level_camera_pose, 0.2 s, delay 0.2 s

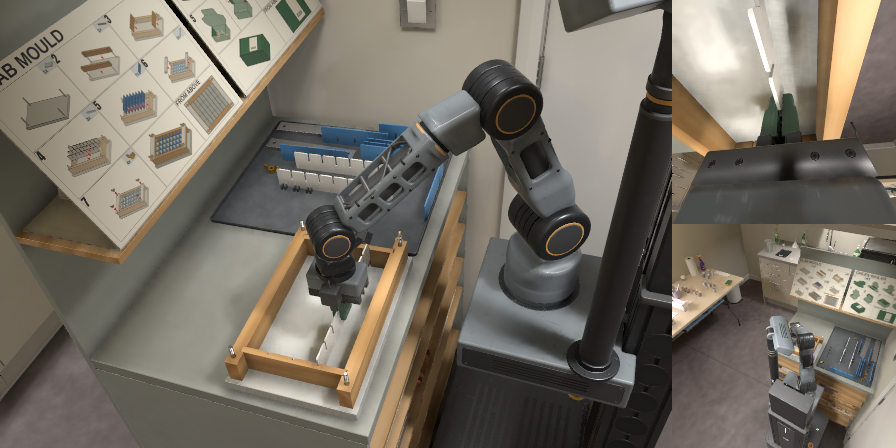R -82 891 761, 1 100 0, 94 0 -33, 2. Base. Camera 968, -7 67 74, 99 10 0
R479723440501600500594500467002 B500500500

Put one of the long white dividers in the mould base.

R480728440500600500594500467000
